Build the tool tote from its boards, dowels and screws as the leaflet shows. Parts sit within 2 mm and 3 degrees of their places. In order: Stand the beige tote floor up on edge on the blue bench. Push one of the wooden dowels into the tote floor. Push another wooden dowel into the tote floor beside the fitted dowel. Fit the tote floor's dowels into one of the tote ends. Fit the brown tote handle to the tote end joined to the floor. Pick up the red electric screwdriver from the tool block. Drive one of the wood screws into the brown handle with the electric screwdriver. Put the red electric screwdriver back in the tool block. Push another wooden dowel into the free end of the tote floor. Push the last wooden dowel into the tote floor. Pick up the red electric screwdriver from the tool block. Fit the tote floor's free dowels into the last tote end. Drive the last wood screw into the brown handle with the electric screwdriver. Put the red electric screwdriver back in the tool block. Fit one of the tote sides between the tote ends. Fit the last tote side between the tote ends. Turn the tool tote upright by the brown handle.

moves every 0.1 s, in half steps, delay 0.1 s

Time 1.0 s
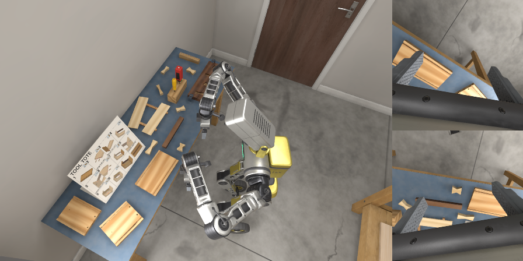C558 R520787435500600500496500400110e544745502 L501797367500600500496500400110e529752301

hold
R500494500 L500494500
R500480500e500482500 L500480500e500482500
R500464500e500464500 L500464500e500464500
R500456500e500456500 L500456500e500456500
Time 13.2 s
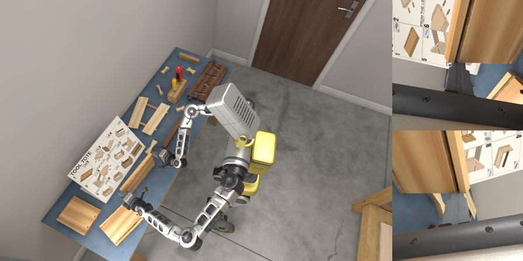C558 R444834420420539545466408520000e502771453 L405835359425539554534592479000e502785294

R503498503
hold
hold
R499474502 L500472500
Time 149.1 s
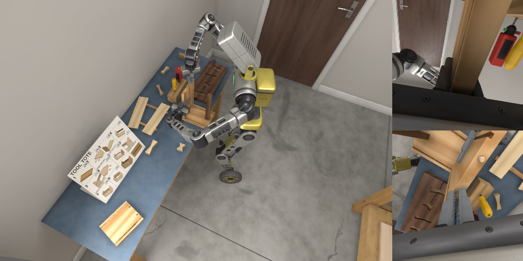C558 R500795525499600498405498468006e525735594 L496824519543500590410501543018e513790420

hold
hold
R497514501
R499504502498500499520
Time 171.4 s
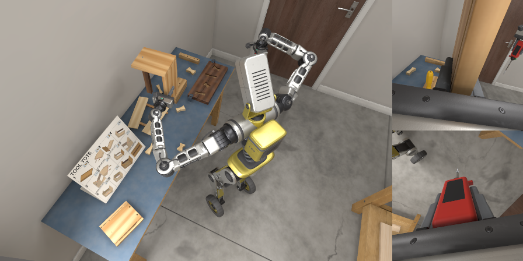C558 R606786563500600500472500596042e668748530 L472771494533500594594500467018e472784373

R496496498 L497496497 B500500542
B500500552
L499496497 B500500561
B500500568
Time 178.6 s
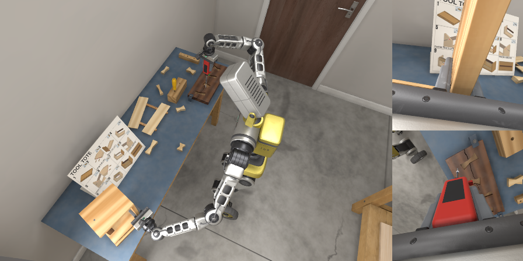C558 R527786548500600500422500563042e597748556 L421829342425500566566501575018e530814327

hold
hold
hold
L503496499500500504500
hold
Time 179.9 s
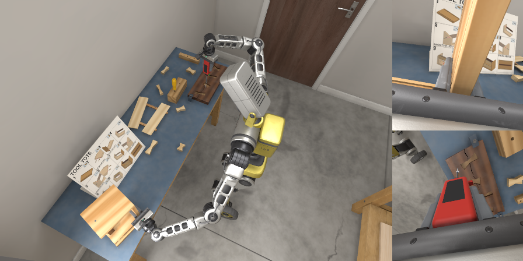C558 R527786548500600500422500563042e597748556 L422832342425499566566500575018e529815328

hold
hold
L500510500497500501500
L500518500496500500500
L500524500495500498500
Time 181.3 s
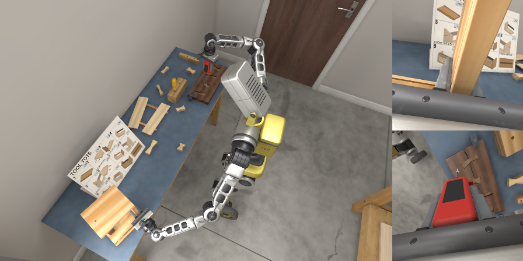C558 R528786548499600500422500563042e597748556 L421833342425502566566500575018e528814329

L501550498490500493500
hold
hold
L501522498496500500500
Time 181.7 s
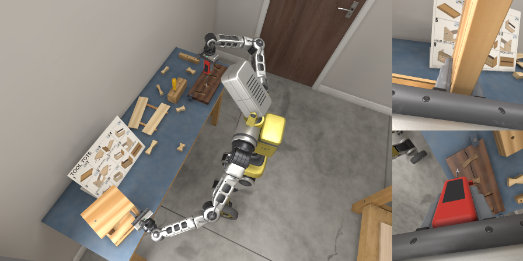C558 R528786548499600500422500563042e597748556 L421834342425503566566500575018e527814329

L501496498500500504500
L500468500503500508500
L500440500
L502416501
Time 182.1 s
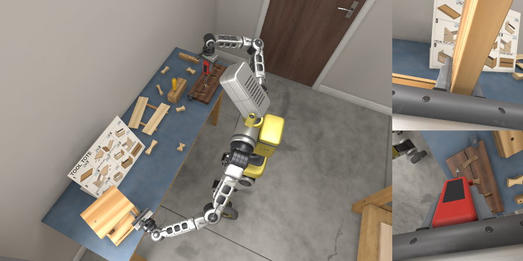C558 R526786547500600500422500563042e597748556 L421832342425502566566499575018e530814328

L504424502
L502454501
hold
hold
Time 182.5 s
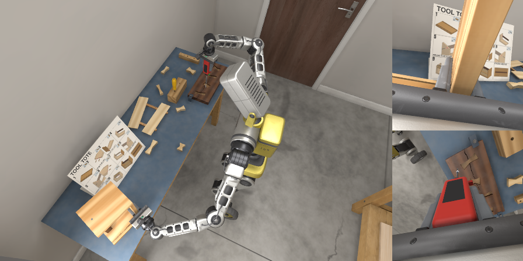C558 R527786548500600500422500563042e597748556 L421820342425501566566500575018e532810323

L502494501499500506500
hold
hold
hold
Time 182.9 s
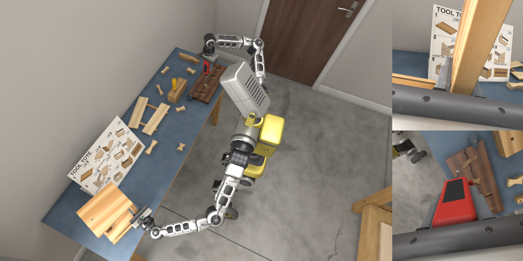C558 R527786548500600500422500563042e597748556 L421820342425500566566500575018e532810323

hold
L515472540510508491500
L532452577523518477500
L541444595525522474500
L540444592526520476500
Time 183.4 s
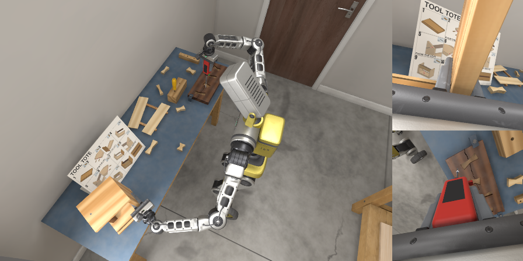C558 R527786548500600500422500563042e597748556 L427813355432502573571477566018e536805319

L539446591526520476500
L539448589526520475500
L539450585525520474500
L538454578525520474500
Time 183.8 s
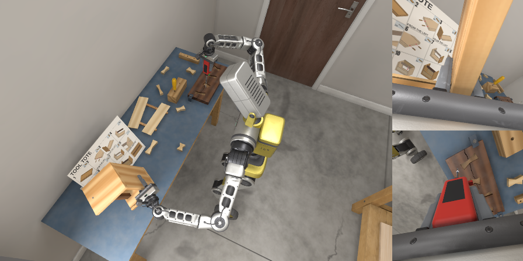C558 R527786548500600500422500563042e597748556 L435802375444500583570447547018e537799316

L537458571523518473500
L535462565521516472500
L534466561519518471500
L534470557520518469500
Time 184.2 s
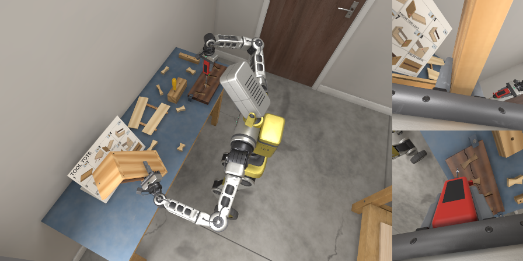C558 R527786548500600500422500563042e597748556 L442795390456498590558423527018e534793314

L534474552518516469500
L531478549516516468500
L532478547517518466500
L532480547517516466500
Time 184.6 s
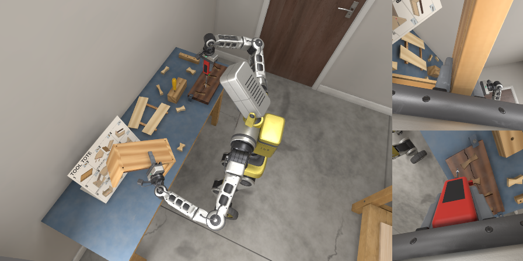C558 R527786548500600500422500563042e597748556 L449791401467497594534406509018e530788314

L534480552516516468500
L534480557513516466500
L534480563510514463500
L534480567508514462500
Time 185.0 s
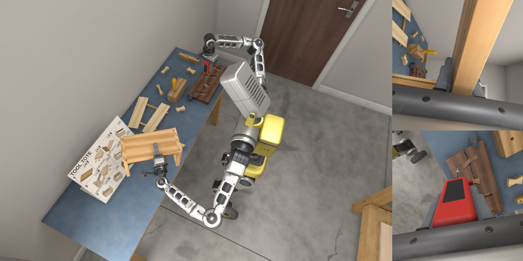C558 R527786548500600500422500563042e597748556 L456788414477496597504400497018e526787316

L538482573505514463500
L537484580504514462500
L538484587502514461500
L541484590498514460500
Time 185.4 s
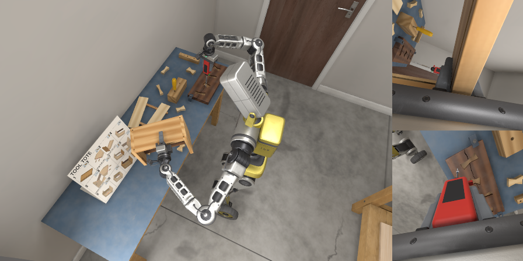C558 R527786548500600500422500563042e597748556 L464786431487501599472404497018e518789321

L540486592496514459500
L540486592496516459500
L537490590496516459500
L533494589496514459500
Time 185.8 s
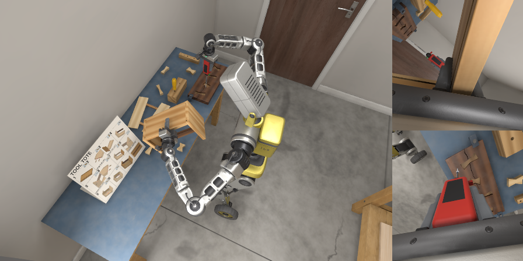C558 R527786548500600500422500563042e597748556 L472784449498507600446416505018e509787329

L527502584497514457500
L521512577498514455500
L511524568498514455500
L505532563498514455500
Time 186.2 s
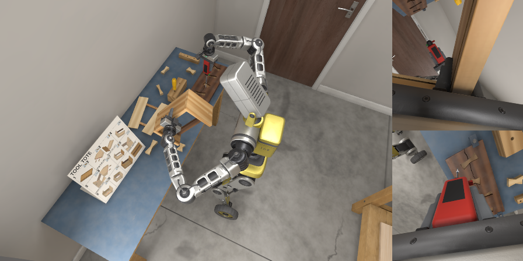C558 R527786548500600500422500563042e597748556 L478788469514509599421442517018e495788347

L498540558498512455500
L494550554496512455500
L487556549496512455500
L484558546498512455500
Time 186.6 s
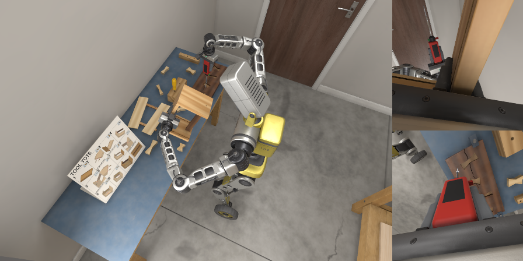C558 R527786548500600500422500563042e597748556 L476799481527505596408472527018e492796362

L486558542497510457500
L488556536498510460500
L492554523499506473500
L495546511499502487500
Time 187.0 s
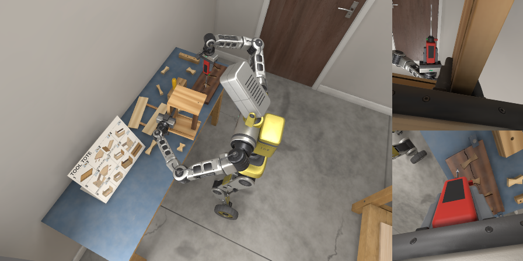C558 R527786548500600500422500563042e597748556 L473813489535499594406496535018e493804376

L501526503
L503504499
hold
hold
hold
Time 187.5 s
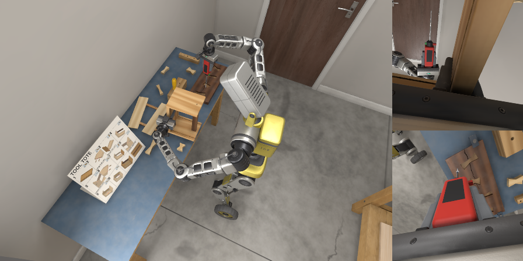C558 R527786548500600500422500563042e597748556 L473817489535499594406497535018e493806378

L500508500501500494500
L500520500500500489500
L500524500
L500516500
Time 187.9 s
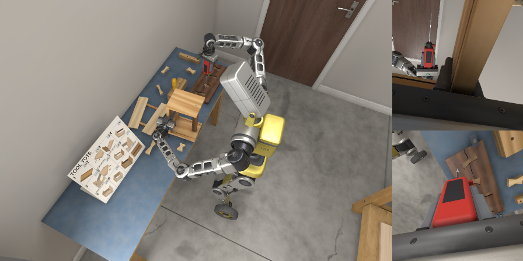C558 R527786548500600500422500563042e597748556 L473821489535498594406500535018e495808379

L501514498
L501512498501500494524
hold
hold
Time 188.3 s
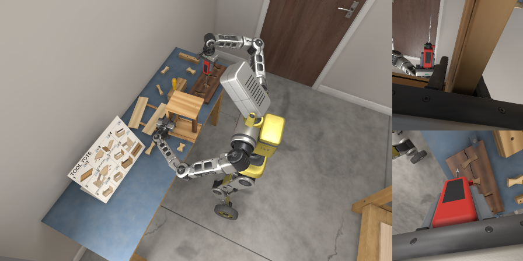C558 R527786548500600500422500563042e597748556 L473823489535496594406501535042e495809381

hold
hold
hold
L500502500
hold
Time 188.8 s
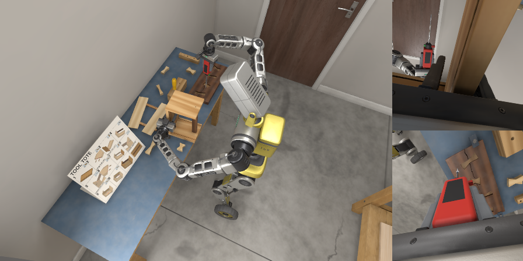C558 R527786548500600500422500563042e597748556 L473824489535497594406502535042e495809381

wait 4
L500500500
hold
hold
R493462471 L491502472
R486426442 L479502443
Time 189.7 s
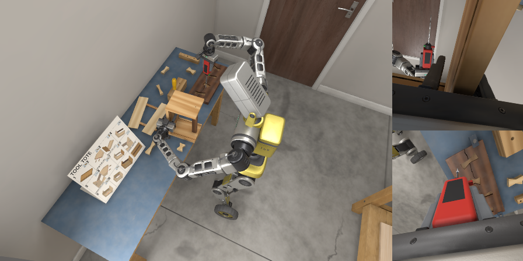C558 R526783546500600500422500563042e596746556 L472824487535497594406502535042e495809379

R481410428 L472502429
R482412431 L475502432
R482414435 L484502438
R483416434e466442459 L493502442500500500503
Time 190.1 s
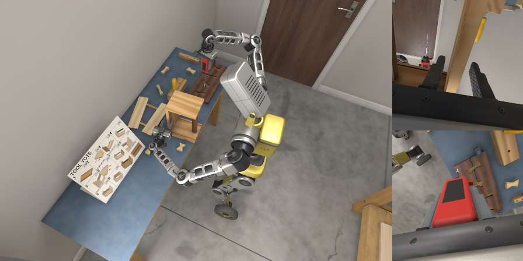C558 R522764530500600500422500563042e587735550 L467825472535497594406502535042e496808369

R483418429 L507504449
R483422429 L523504458
R480432426 L542506470499500502500
R478442420 L557506479499500502505
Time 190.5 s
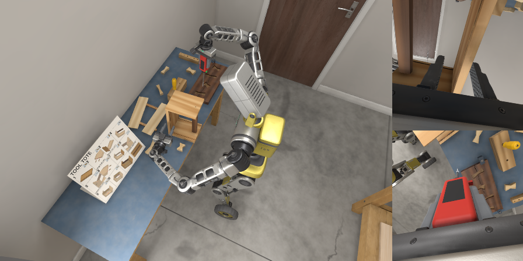C558 R518748515500600500422500563042e579723539 L472826463534497594406502534045e499809358

R478456412e462458442 L569508482499500502500
R476468406e463462440 L573508484499500502503
R473478403e459470438 L574508487497502501500
R472486400e458476438 L574508487497502501503
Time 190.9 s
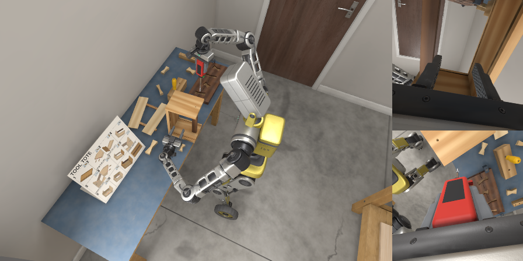C558 R513740494500600500422500563042e570715526 L487827459534499594406501535053e504809348

R473494403e459482438 L574508487498500504500
R475500413e464486443 L569506487
R484514443 L543504493
R493526475
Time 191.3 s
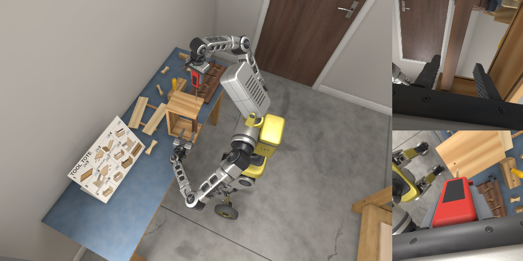C558 R508741476500600500422500563042e563712514 L501829457534500594406500534056e509809341

R498520495
hold
hold
hold
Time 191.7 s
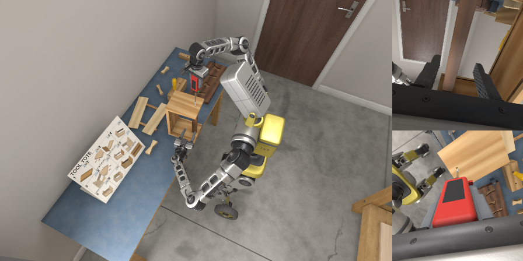C558 R508743475500600500422500563042e562713515 L501829457534500594406500534056e509809341

L512500527
L524500554
L525498561
L522498555500498500494
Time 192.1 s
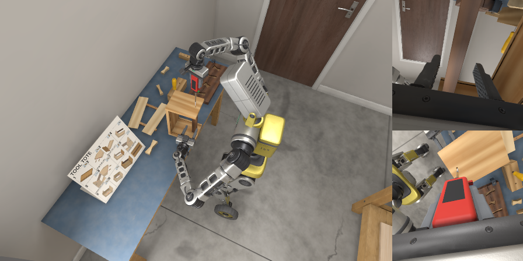C558 R508743475500600500422500563042e562713515 L505829466535500594406500535056e507812347

L519500550
L519500546500500500496
L516500544
L513500541
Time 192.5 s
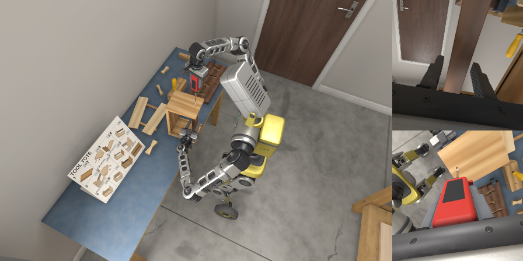C558 R508743475500600500422500563042e562713515 L509829477534500594406500534046e505815356

L509500524
L504500506
hold
L500500500500500500494
L500500500
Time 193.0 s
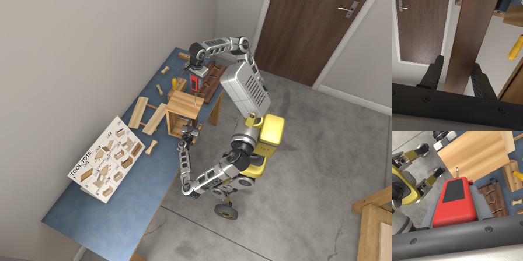C558 R508743475500600500422500563042e562713515 L510829480534500594406500534046e504816358

hold
hold
L500500500500500500495
hold
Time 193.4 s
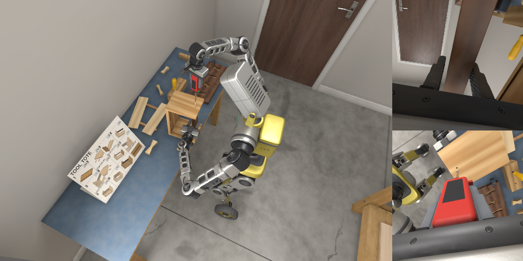C558 R508743475500600500422500563042e562713515 L510829480534500594406500534035e504816358

L500500500500500500494
hold
L503500499500500500490
L503500499500500500490
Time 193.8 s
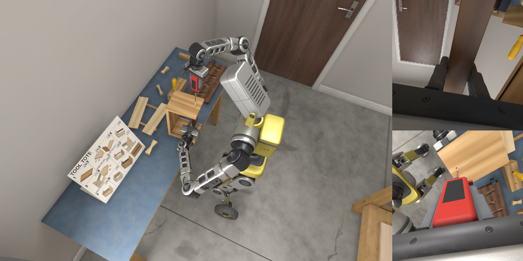C558 R508743475500600500422500563042e562713515 L510829480534500594406500534032e504816358

L503500499500500500490
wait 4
R502504501
R503508499
R503510499
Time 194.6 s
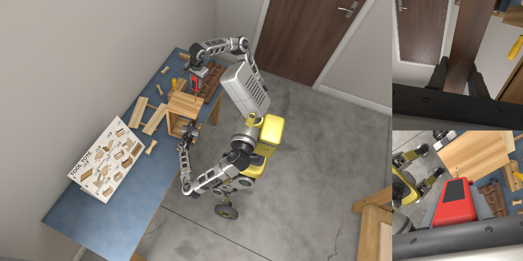C558 R508745475500600500422500563042e563713516 L510829480534500594406500534032e504816358

R503510499
R503514499
R503518499
R502512501
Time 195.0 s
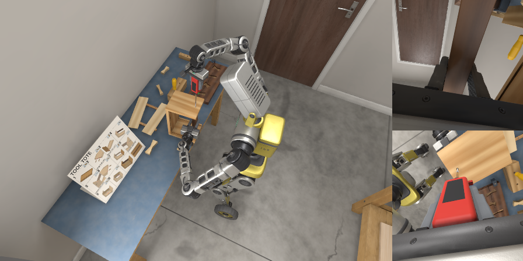C558 R508748475500600500422500563042e563714517 L510829480534500594406500534032e504816358

R500502500
hold
hold
R501504498
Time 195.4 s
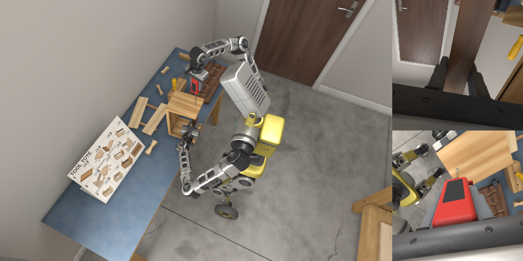C558 R508749475500600500422500563042e563714518 L510829480534500594406500534032e504816358

R501510498
R500512500
R502508501
R502506501
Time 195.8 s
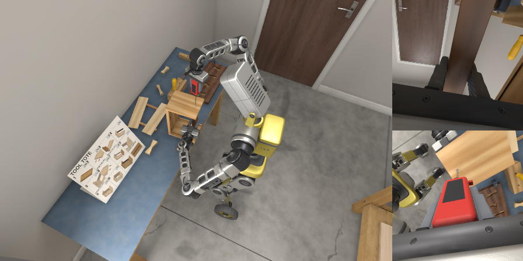C558 R508751475500600500422500563042e562715519 L510829480534500594406500534032e504816358

R500506500
hold
R500508500
R500510500
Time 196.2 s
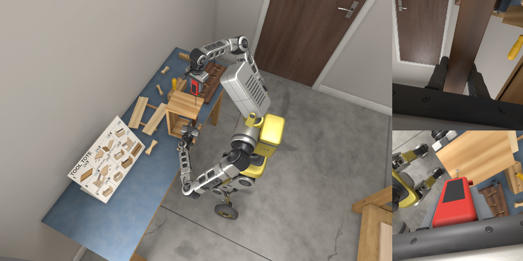C558 R508751475500600500422500563042e562715519 L510829480534500594406500534032e504816358

hold
hold
R500512500
hold
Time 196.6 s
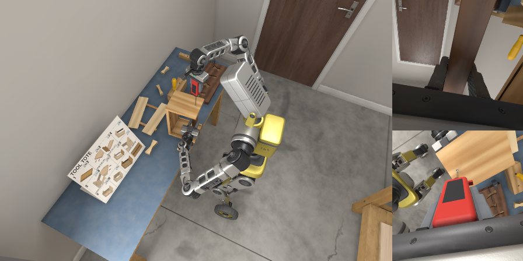C558 R508752475499600500422500563042e563715519 L510829480534500594406500534032e504816358

R500512500
hold
hold
hold
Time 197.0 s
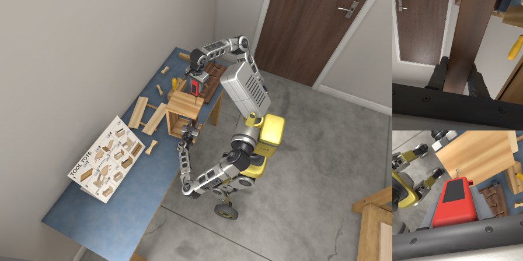C558 R508752475499600500422499563042e563715519 L510829480534500594406500534032e504816358

hold
hold
hold
hold
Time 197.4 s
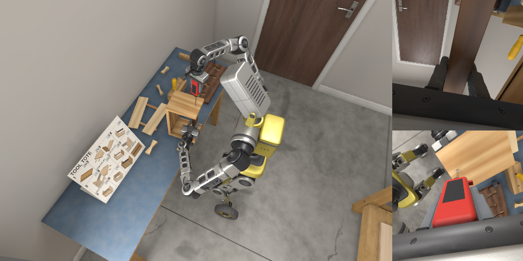C558 R508752475499600500422499563042e563715519 L510829480534500594406500534032e504816358

hold
R500510500
R500516500
R500522500
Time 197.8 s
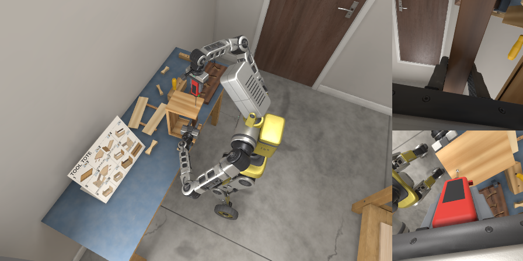C558 R508752475499600500422499563042e563715519 L510829480534500594406500534032e504816358

R498524499
R498526499
R497528501
R497530501
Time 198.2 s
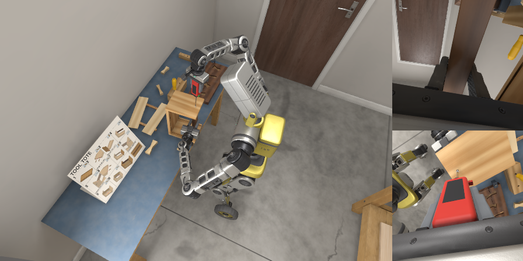C558 R509752475499600500422499562042e563715519 L510829480534500594406500534032e504816358

R497532501
hold
R497534501
R497534501
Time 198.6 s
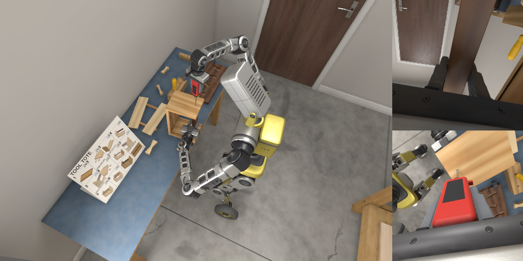C558 R509753475498600500422499562042e563715520 L510829480534500594406500534032e504816358

R496534500
R496534500
hold
hold
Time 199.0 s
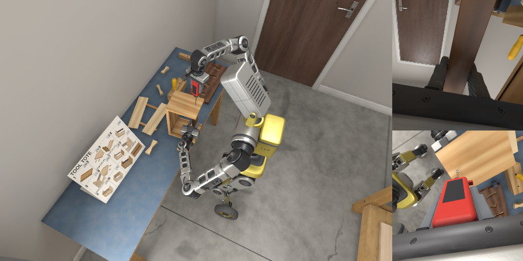C558 R509753475499600500422499562042e563715520 L510829480534500594406500534032e504816358

hold
hold
hold
hold
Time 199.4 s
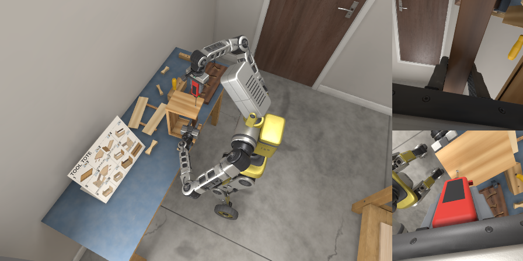C558 R509753475499600500422499562042e562715520 L510829480534500594406500534032e504816358

hold
hold
hold
hold
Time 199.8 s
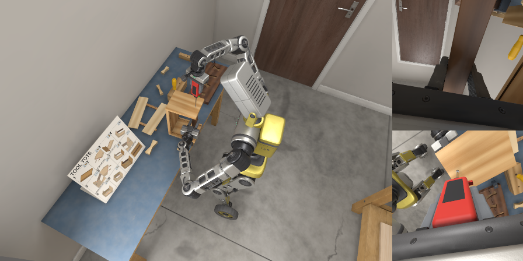C558 R508754475499600500422499562042e562715520 L510829480534500594406500534032e504816358

hold
R497528501
hold
hold
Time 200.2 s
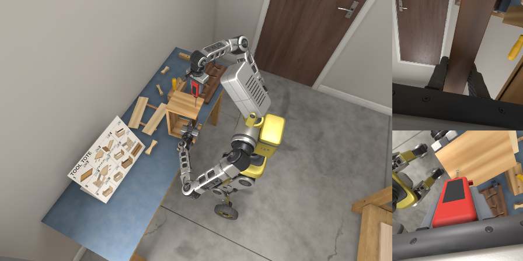C558 R508754475499600500422499562042e562715520 L510829480534500594406500534032e504816358

hold
R497528501
hold
hold
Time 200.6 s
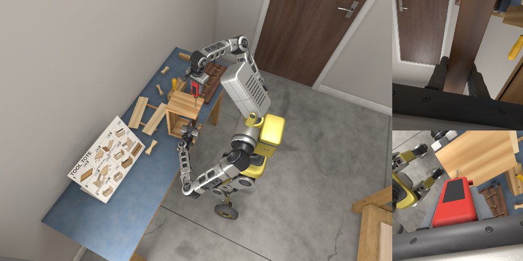C558 R508755475499600500421499562042e562716520 L510829480534500594406500534032e504816358

hold
R496528500
hold
hold
